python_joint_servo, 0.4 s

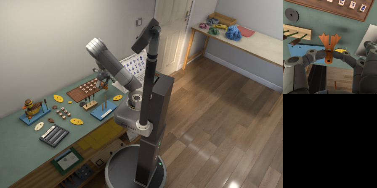R joints -21 41 -54 123 38 48 18, 462 -196 973, 1 -3 -100, -14 -99 3, 16, tips 0 -23 158, 30 104 172, 0 17 160, -30 104 171. Torso joints 856. Base. Camera -350 1008 2202, 26 -70 -67, -90 -42 8
arm.servo_j([-0.365, 0.712, -0.950, 2.144, 0.659, 0.839, 0.320])
arm.gripper.move(0.016)
arm.move_thumb(0.000, -0.023, 0.158)
arm.move_index(0.030, 0.104, 0.172)
arm.move_middle(0.000, 0.017, 0.160)
arm.move_ring(-0.030, 0.104, 0.171)
torso.move(0.856)
base.move(0.000, 0.000, 0.000)

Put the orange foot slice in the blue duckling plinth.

arm.servo_j([-0.609, 0.740, -1.144, 2.168, 0.633, 0.998, 0.806])
arm.gripper.move(0.001)
arm.move_thumb(0.000, -0.011, 0.152)
arm.move_index(0.030, 0.099, 0.174)
arm.move_middle(0.000, -0.002, 0.149)
arm.move_ring(-0.030, 0.099, 0.174)
